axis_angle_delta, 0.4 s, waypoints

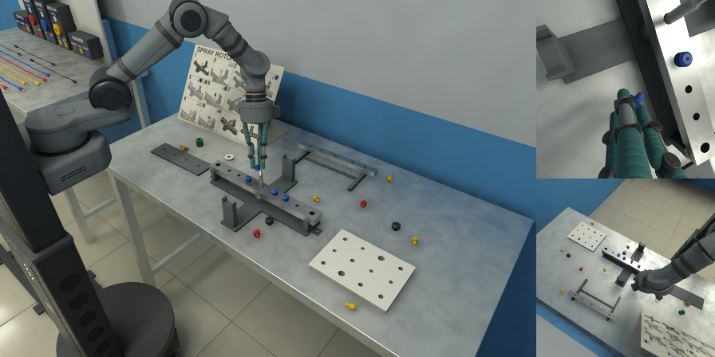R 483 -332 58, -24 -22 -95, -88 -37 30, 21. Base. Camera -277 -1012 777, 61 51 -61, 64 -77 -1

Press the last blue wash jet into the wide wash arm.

position: -1.4 0.1 1.0; rotation: 0.01 0.44 0.90 37.9; gripper: 0.9
base: 0.0 0.0 0.0
